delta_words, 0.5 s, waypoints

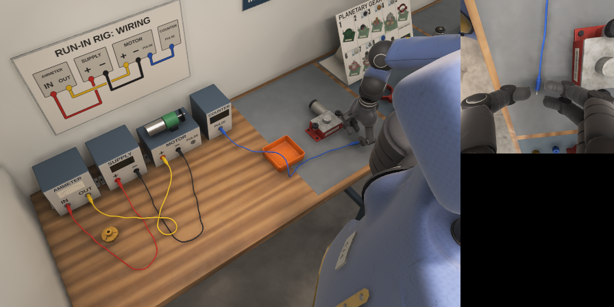R 436 1084 924, 3 100 4, -39 -3 92, 21, tips 0 -22 158, 15 21 159, -15 21 159. Base. Camera 1142, -2 79 62, 100 3 0

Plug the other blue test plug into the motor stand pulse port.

R right 1 down 6 tipaway 2 cw 9 tipleft 1 open 1t500500501i500500500m500500500 B500500500
